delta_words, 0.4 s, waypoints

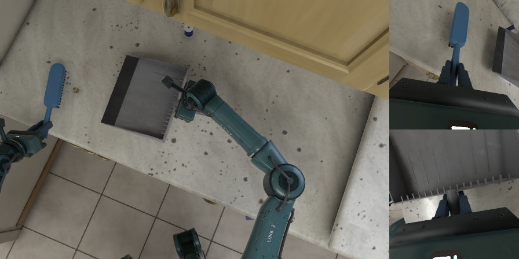R -35 1064 278, -29 95 9, 30 0 95, 22. L -456 1072 220, 30 69 65, 95 -30 -11, 18. Camera 1149, 1 98 19, 100 -1 0

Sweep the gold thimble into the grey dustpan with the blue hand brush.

R left 82 down 15 away 12 ccw 11 tipleft 1 close 22 L up 1 tipaway 0 close 18
